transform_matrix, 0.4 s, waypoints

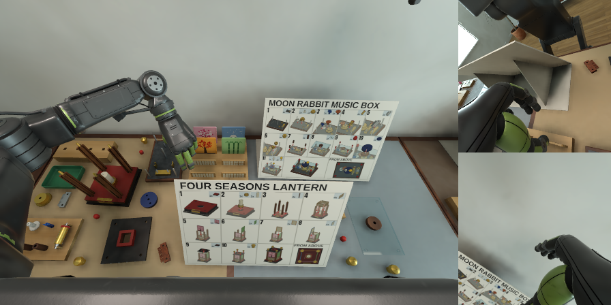R 530 -291 571, -1 0 -100, 100 0 -1, 96, tips 15 -12 123, 21 106 124, 4 106 125, -13 107 122, -28 104 102. L 424 145 175, -3 -3 -100, 81 58 -4, 41, tips 15 -20 124, 24 -75 125, 6 -79 125, -10 -40 66, -22 -39 60. Base. Head 0 55. Camera 96 -1 683, 57 0 -82, 0 -100 0
right matrix: -0.001 1.000 -0.006 0.530 1.000 0.001 -0.001 -0.291 -0.001 -0.006 -1.000 0.571; gripper: 0.096; thumb: 0.015 -0.012 0.123; index: 0.021 0.106 0.124; middle: 0.004 0.106 0.125; ring: -0.013 0.107 0.122; little: -0.028 0.104 0.102
left matrix: -0.582 0.813 -0.025 0.424 0.813 0.582 -0.027 0.145 -0.007 -0.036 -0.999 0.175; gripper: 0.041; thumb: 0.015 -0.020 0.124; index: 0.024 -0.075 0.125; middle: 0.006 -0.079 0.125; ring: -0.010 -0.040 0.066; little: -0.022 -0.039 0.060
base: 0.000 0.000 0.000
head: 0.001 0.960

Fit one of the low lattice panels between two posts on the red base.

right matrix: -0.001 1.000 -0.006 0.530 1.000 0.001 0.000 -0.291 0.000 -0.006 -1.000 0.571
left matrix: -0.344 0.939 -0.010 0.437 0.939 0.344 -0.014 0.126 -0.010 -0.014 -1.000 0.140; gripper: 0.021; thumb: 0.015 -0.027 0.124; index: 0.024 -0.063 0.125; middle: 0.006 -0.066 0.125; little: -0.021 -0.039 0.060
head: -0.002 0.958
